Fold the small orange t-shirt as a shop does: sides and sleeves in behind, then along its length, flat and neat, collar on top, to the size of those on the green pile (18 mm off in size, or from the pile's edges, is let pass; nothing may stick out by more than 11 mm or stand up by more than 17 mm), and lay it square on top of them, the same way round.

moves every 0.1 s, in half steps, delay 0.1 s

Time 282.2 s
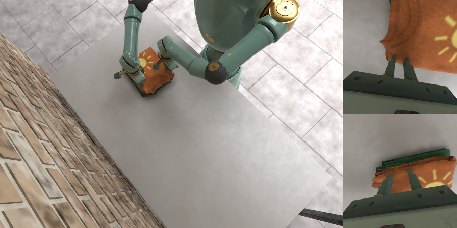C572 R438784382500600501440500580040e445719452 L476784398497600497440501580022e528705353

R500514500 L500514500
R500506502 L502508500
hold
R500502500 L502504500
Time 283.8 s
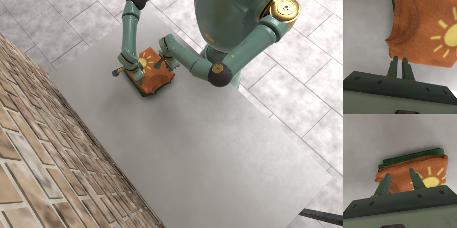C572 R437777382500600500440500580050e443716453 L478776396493600500440495580013e531701349

R494474506 L523488473517498517500
R494472506500500500509 L523492475517500517500
R494472508 L521496475517500517500
R494472510500500500510 L521500473517500519500
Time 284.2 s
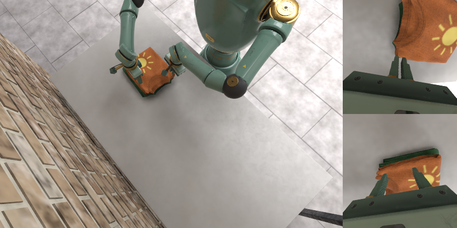C572 R436771383500600500440500580066e441714455 L482774390480597512441479578008e544703338

R492470512 L525510473519498519500
R492468512500500500510 L525518473521498519492
R489468514 L521522477523500519500
R489466514500500500511 L517526481521500519500
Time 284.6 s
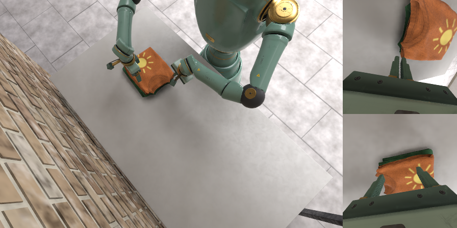C572 R434765385500600500440500580086e439711457 L487777384467591525444460573000e560709331

R489464516500498500500 L510530488515500515500
R489464518500494502510 L506534492510500510500
R491462518498492502500 L504538496
R493462520498492504500 L502542498
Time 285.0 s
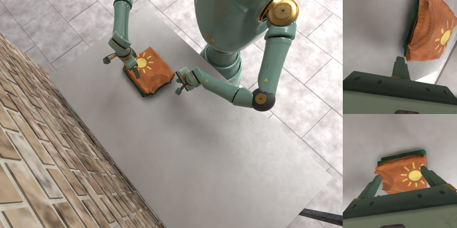C572 R432758388499600499438500578107e436707460 L489784382459585534449448568000e572716329

R495468516498492502500 L498536504
R493474512500492502500 L496526510
R494482508500492500500 L491516514
R496488504 L489510514
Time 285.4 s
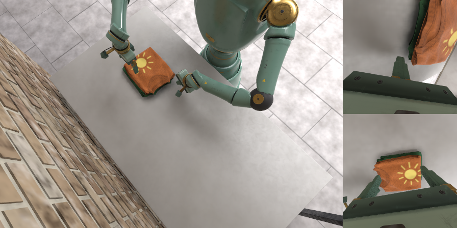C572 R430751391497600498433500574107e434704464 L488790383459585534449448568000e572721331

R498494502 L494506510
hold
hold
hold
L498498502
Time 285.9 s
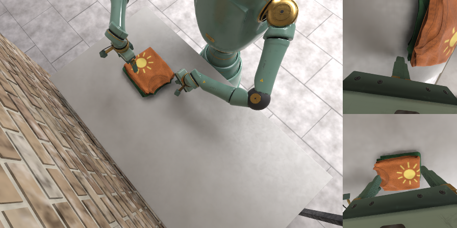C572 R430750391497600498432500574107e434703464 L487792384459585534449448568000e570722333

L498498504
R502500502500498500500 L496498506
L496500508
L496500510
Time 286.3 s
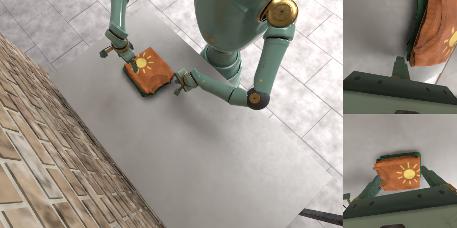C572 R430750391497600498432500573107e434703464 L486791385459585534449448568000e569722333

R500498500 L496498510
L496498510
L494498508
L494500508
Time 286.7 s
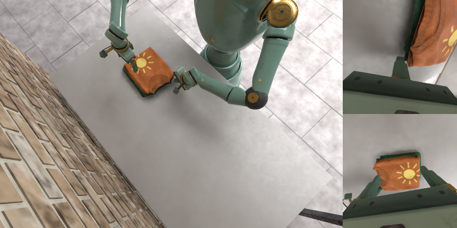C572 R430750391498600498432500573107e434703464 L485791387459585534449448568000e568723334

L494500508
L496500510
L496498510
L494498510
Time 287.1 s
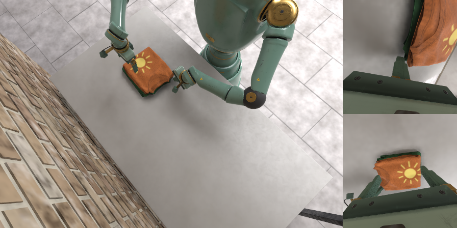C572 R430750391497600498432500573107e434703464 L484791389459585534449448568000e566723334

L494500508
L496500508
L496500508
hold
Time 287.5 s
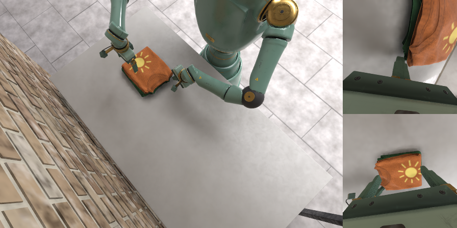C572 R430750391497600498432500573107e434703464 L483791390459585534449448568000e565724335

L498500504
hold
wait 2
L498500504
L498500506
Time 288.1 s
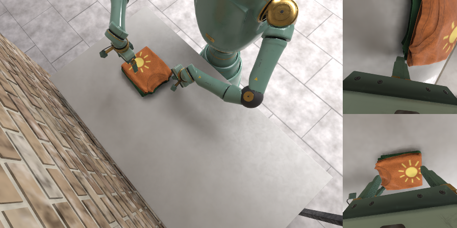C572 R430750391497600498432500573107e434703464 L483791391459585534449448568000e564724336

L498498508
L498498508
L496500508e492496502
L496500508
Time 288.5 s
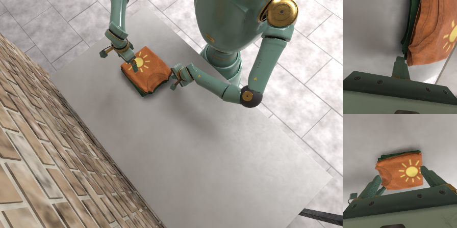C572 R430750391497600498432500573107e434703464 L482791392459585534449448568000e563725336

L496500508
L498500508
L498500506
L498498504
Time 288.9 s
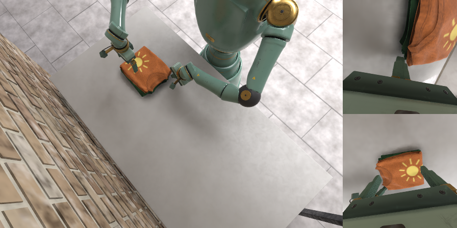C572 R430750391498600498432500573107e434703464 L481792394459585534449448568000e561724337

hold
hold
hold
hold
L510496488
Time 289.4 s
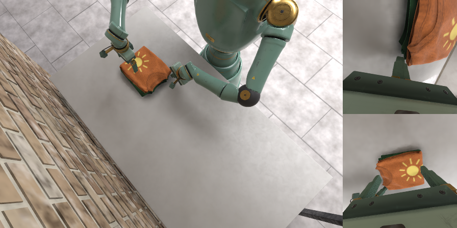C572 R430750391498600498432500573107e434703464 L481791394459585534449448568000e561724337

L521490477500500500510
L527476471498498498509
L527464471494498494511
L521450477490498490500
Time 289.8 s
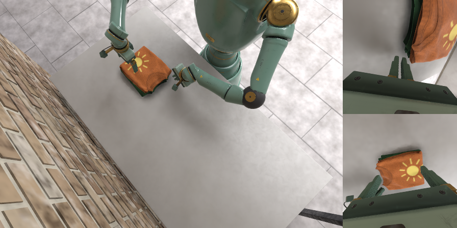C572 R430750391498600498432500573107e434703464 L485788389460585533448449568008e565722334

L515440483489498488520
L504436494489498486500
L498438504487498485517
L489438516487498485500
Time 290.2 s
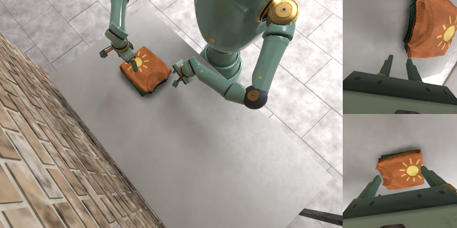C572 R430750391497600498432500573107e434703464 L487776386467591525443459571051e564713330

L481440521487498485516
L477444525487498485500
L477450527487498485510
L475458529489498488500
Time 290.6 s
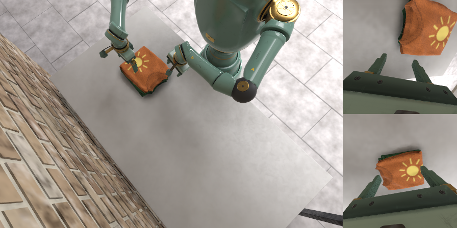C572 R430750391497600498432500573107e434703464 L483764391476596516438472574079e551701333

L473462531490498490509
L471466535492498490500
L466468539494498490510
L462470542494498490500
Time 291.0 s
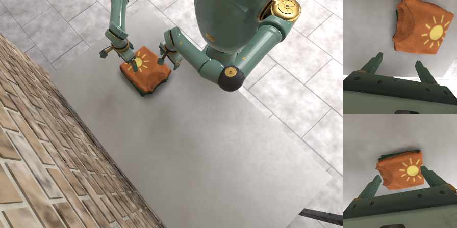C572 R430750391497600498432500573107e434703464 L477756397484598509435482574098e538692340

L460474544494498492508
L462480544494498492500
L464484539494498494503
L471488533496498496500
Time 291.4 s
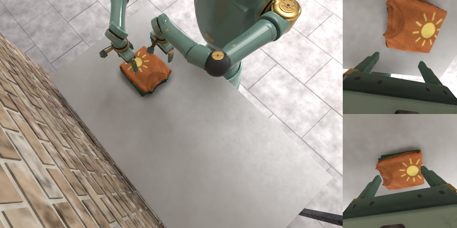C572 R430750391497600498432500573107e434703464 L469752406490599505433490574110e527686352

L477494523496498496500
L487496513
hold
hold
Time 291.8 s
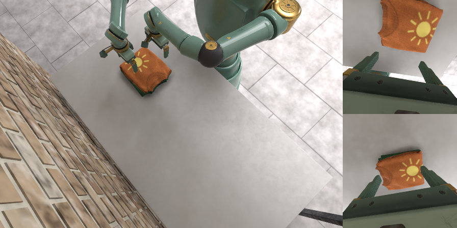C572 R430750391498600498432500573107e434703464 L465750410493600503432494573110e521684360

hold
L502500500
R500498502 L504500500
R500494510498504502500 L512496495498502502500
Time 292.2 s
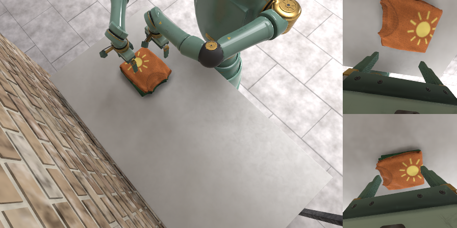C572 R430750391498600498432500573107e434703464 L465750410493600503432493573110e521684360

R499488518498506502500 L522490489
R499480530496510502500 L535484481496504504500
R496476536496512504500 L543480478492506504500
R496474540496512504500 L547478476492508504500
